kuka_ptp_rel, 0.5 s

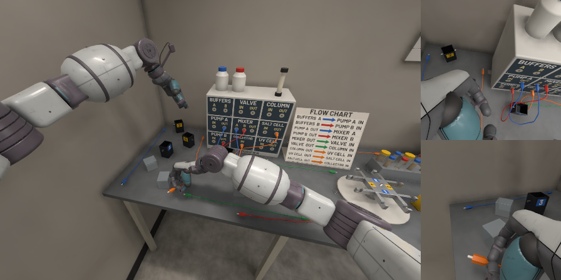R joints 75 29 -62 102 64 -55 30, 668 117 843, -28 39 -88, 79 61 1, 0, tips 24 45 133, 28 62 135, 9 54 83. L joints 116 29 -74 66 100 -84 55, 867 56 1136, -50 -53 -69, -82 2 58, 7, tips 24 -39 133, 26 -78 135, 9 -54 93. Torso joints 441. Base. Camera 222 -6 1413, 81 -6 -58, -7 -100 0

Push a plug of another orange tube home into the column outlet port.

R: PTP_REL {A1 0.97, A2 0.10, A3 0.82, A4 1.41, A5 -0.19, A6 -1.81, A7 2.61}
R: SET_thumb({thumb_x -0.1, thumb_y 2.9, thumb_z -2.0})
R: SET_index({index_x 0.6, index_y -2.6, index_z -1.9})
R: SET_middle({middle_x 0.0, middle_y 0.0, middle_z -1.1})
L: PTP_REL {A1 0.00, A2 0.03, A3 0.01, A4 0.05, A5 0.00, A6 0.00, A7 0.02}
L: GRIP(7.0)
